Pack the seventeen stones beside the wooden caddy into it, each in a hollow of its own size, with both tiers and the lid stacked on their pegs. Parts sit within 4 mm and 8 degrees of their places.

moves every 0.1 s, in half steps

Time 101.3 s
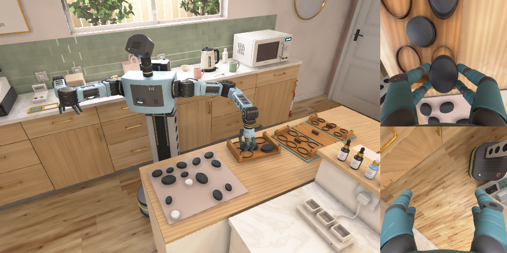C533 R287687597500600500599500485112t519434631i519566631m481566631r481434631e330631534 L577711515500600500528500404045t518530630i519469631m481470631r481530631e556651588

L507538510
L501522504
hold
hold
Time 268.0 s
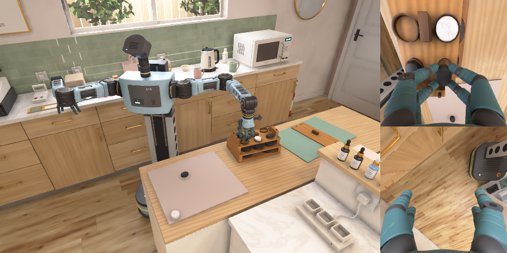C533 R284687597500600500599500484112t519434631i519566631m481566631r481434631e326631534 L575696518500600500528500404016t519516630i519484630m481484630r481516630e552640591

hold
hold
hold
L497498500
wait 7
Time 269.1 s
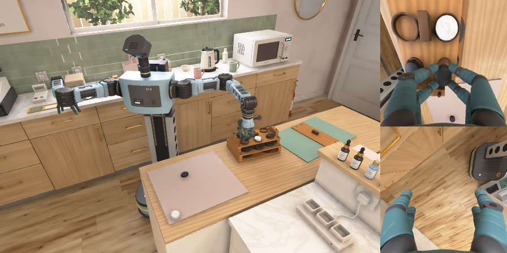C533 R284687597500600500599500484112t519434631i519566631m481566631r481434631e326631534 L574696518500600500528500404016t519516630i519484630m481484630r481516630e552640591

L500508500
L501516499
L501522499
L500522500
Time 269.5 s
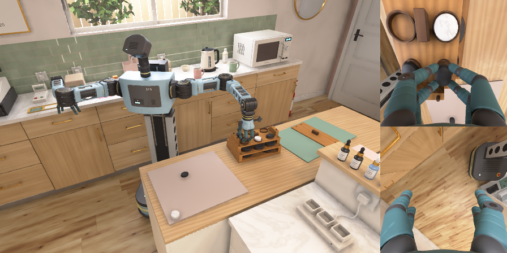C533 R284687597500600500599500484112t519434631i519566631m481566631r481434631e326631534 L575699517500600500528500404016t519516630i519484630m481484630r481516630e552640590

L499516501t499489496i501519492r501480491
L499510501
L499506501
Lt500492497i501514494m501515494r501485493
